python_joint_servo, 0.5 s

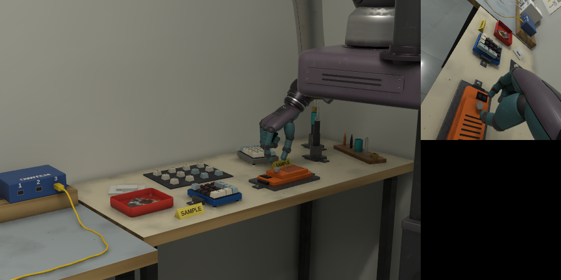R joints 31 73 -16 90 -110 -57 14, 422 -201 893, 4 -2 -100, 38 93 0, 16, tips 15 25 125, 15 68 125, 6 44 74, -9 40 66, -21 39 60. Torso joints 902. Base. Camera -442 1091 1311, 63 -74 -24, -76 -65 0
arm.servo_j([0.542, 1.267, -0.283, 1.570, -1.927, -0.991, 0.240])
arm.gripper.move(0.016)
arm.move_thumb(0.015, 0.025, 0.125)
arm.move_index(0.015, 0.068, 0.125)
arm.move_middle(0.006, 0.044, 0.074)
arm.move_ring(-0.009, 0.040, 0.066)
arm.move_little(-0.021, 0.039, 0.060)
torso.move(0.902)
base.move(0.000, 0.000, 0.000)

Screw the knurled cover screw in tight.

arm.servo_j([0.523, 1.280, -0.303, 1.536, -1.966, -1.023, 0.320])
arm.move_index(0.015, 0.069, 0.126)
arm.move_middle(0.006, 0.044, 0.075)
arm.move_ring(-0.010, 0.040, 0.066)
